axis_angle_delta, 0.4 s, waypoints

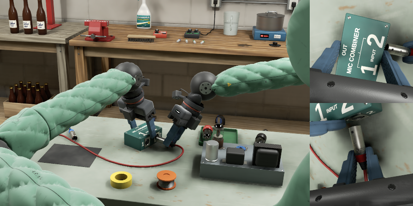R 754 -209 25, 18 47 -86, 25 -87 -42, 17. L 840 -166 45, 9 -33 -94, -96 -27 0, 70. Camera -113 459 578, 76 -54 -36, -57 -82 1

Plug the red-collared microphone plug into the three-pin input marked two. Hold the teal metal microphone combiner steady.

right position: 0.8 -0.8 0.1; rotation: 0.37 -0.92 -0.14 0.3; gripper: 0.0
left position: 0.1 0.0 0.0; rotation: -0.22 0.53 0.82 0.2; gripper: 6.0
